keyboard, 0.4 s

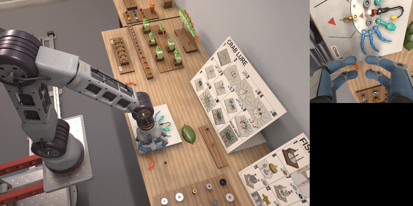R 1 888 405, 17 98 -13, 98 -15 15, 18, tips 18 -17 131, 18 16 131, -18 16 131, -18 -16 131. Camera 929, 1 82 58, 100 -1 0

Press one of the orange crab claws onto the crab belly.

> d4 f10 s45 i1 q18 l1
